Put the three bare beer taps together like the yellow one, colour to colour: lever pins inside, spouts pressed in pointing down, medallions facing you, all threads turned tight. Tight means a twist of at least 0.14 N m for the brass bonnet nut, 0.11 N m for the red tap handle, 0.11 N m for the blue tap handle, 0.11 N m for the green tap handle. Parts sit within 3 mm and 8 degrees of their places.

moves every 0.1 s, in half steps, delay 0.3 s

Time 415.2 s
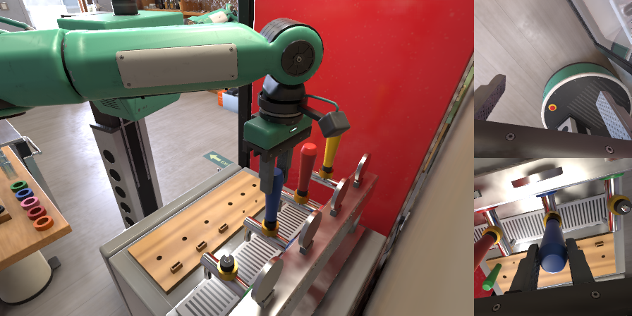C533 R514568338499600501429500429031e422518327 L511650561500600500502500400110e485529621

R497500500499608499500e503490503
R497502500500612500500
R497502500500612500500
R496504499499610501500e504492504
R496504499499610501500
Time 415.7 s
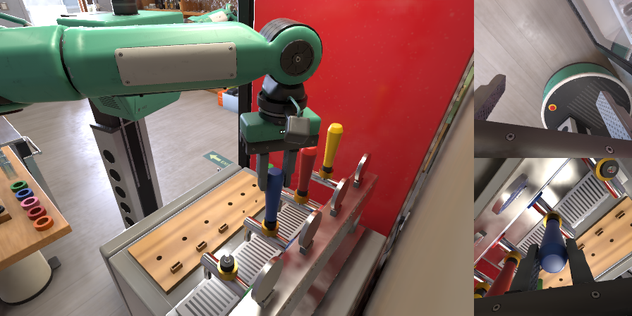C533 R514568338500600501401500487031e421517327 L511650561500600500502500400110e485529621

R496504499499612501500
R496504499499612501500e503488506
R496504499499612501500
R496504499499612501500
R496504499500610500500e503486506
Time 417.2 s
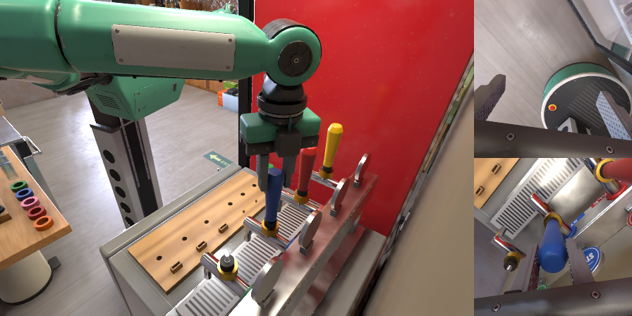C533 R514569338500600502599500514031e421507330 L511650561500600500502500400110e485529621

R496502499500610503500e508482512
R496502499499604501500
R496502499499566501500
R496502499501524501500
hold
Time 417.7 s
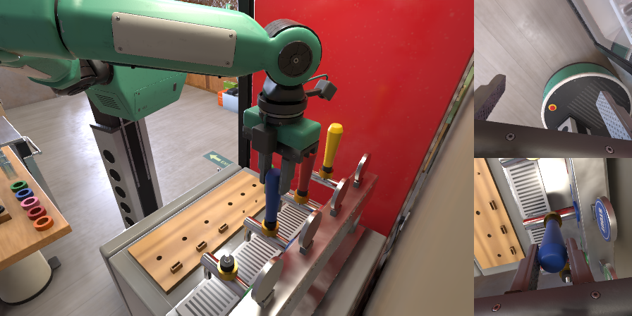C533 R514569338500600501562501422031e422502332 L511650561500600500502500400110e485529621

hold
R496502499500498500512
hold
hold
hold
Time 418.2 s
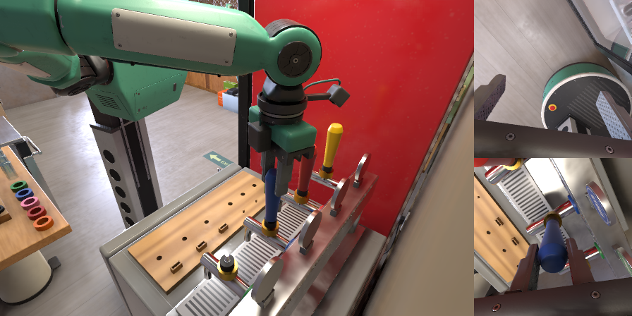C533 R514569338500600501545501411032e422500333 L511650561500600500502500400110e485529622

R496498502500492500500
R496498502500454500500
R497498500500412500500
R499498499501392501500
R499498499501390501500e507516495
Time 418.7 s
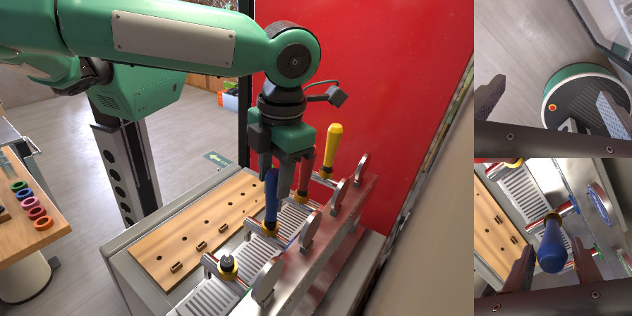C533 R514569338499600501552501414043e422501333 L511650561500600500502500400110e485529622

R497500500501390499500
R496498502501388499500
R497498500500388500500
R497498500500388500500e504510498
R497498500501388499500
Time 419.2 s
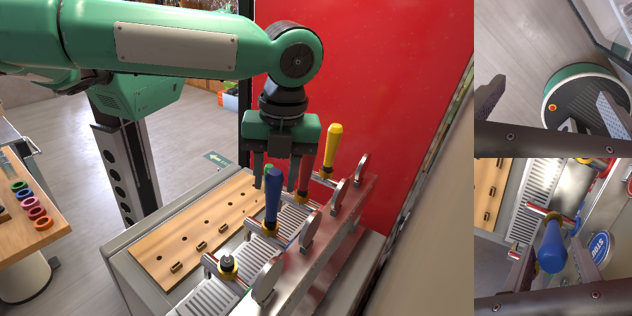C533 R514569338499600502600501497043e422505331 L511650561500600500502500400110e485529621

R497498500501388499500
R497498500500390500500
R497498500500390500500
R497498500501388499500e503512497
R496498499501388499500
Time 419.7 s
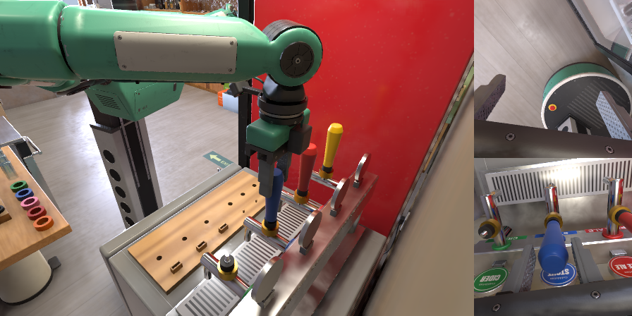C533 R514569338499600501552500585043e421509329 L511650561500600500502500400110e485529622

R497498500500390500500
R497500500501390501500
R500498500501388501500e506510500
R499498499501388499500
R497498500501390499500
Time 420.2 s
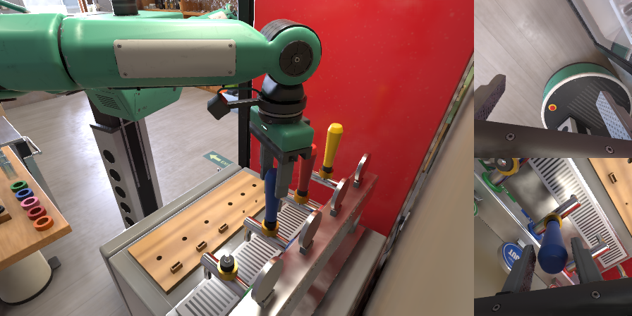C533 R514569338499600501453499588043e421513328 L511650561500600500502500400110e485529622

R494498500500390500500
R497498500500388500500e507504501
R497500500500388500500
R497498500503388500500
R497498500503396500500
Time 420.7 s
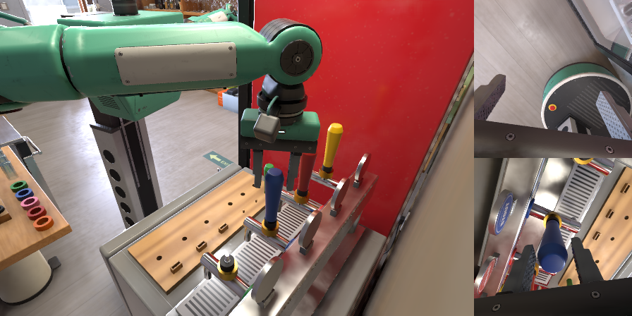C533 R514568338500600501400499503043e421516327 L511650561500600500502500400110e485529622

R497498500500436500500
R497498500
R497500500500496500500
R497500500500500500460
R497498500500500500460
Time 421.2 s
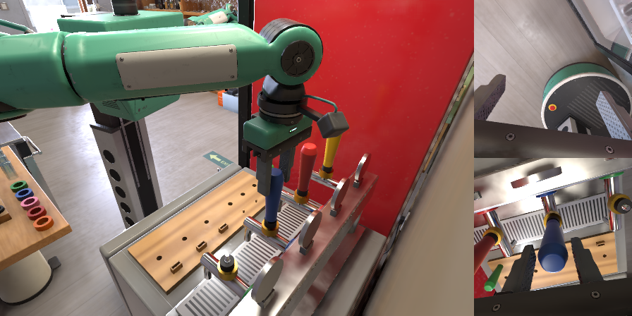C533 R514568338499600501429500430043e421519327 L511650561500600500502500400110e485529621

R497498500500500500461
hold
R497498500500508500500
R497498500500546500500
R496500499499588499500e503490503
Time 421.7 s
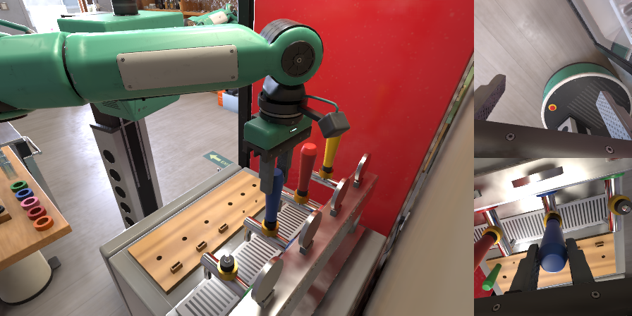C533 R514568338499600501429500429031e422519327 L511650561500600500502500400110e485529621

R496500499499608499500
R497502497500612500500
R497502497499612501500e506488505
R496504499499612501500
R496504499499612501500
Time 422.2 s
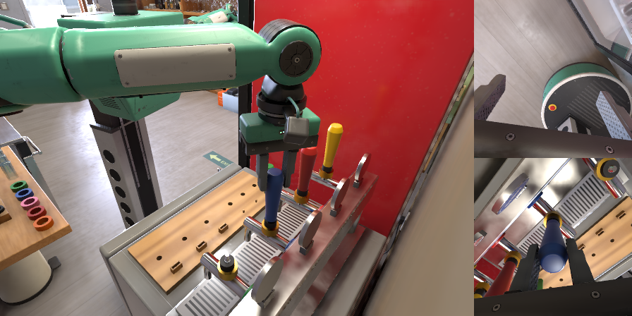C533 R514569338500600501401500487031e421517327 L511650561500600500502500400110e485529622

R496504499499610501500e506488505
R496504499499610501500
R496504499500612500500
R496504499500612500500
R496504499499610501500e507486507
